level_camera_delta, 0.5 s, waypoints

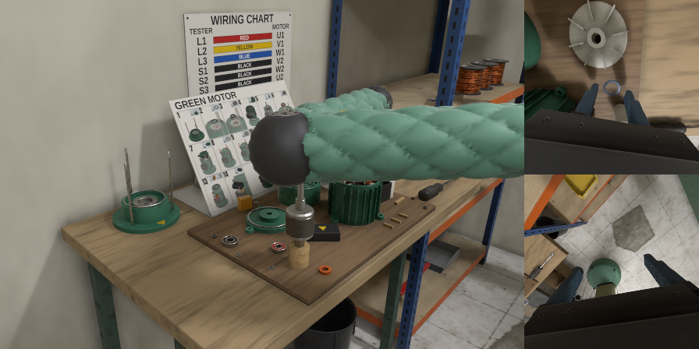R 901 162 1299, 0 100 0, 96 0 29, 110. L 281 448 1059, 0 100 0, 88 0 47, 46. Base. Camera 1296, 0 38 93, 100 0 0

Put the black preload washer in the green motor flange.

R500500501 L501525500500501500500 B500500500
